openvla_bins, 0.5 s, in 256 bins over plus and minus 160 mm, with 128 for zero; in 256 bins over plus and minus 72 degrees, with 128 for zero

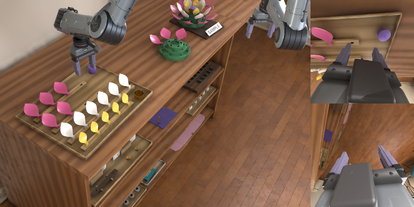R 480 -320 1688, -6 73 69, 99 -5 14, 94. L -302 -150 1580, -1 76 65, 72 -44 53, 67. Base. Camera 1071, 6 -73 -69

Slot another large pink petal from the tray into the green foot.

128 128 128 128 128 128 255 62 166 85 128 113 113 182 128 128 128
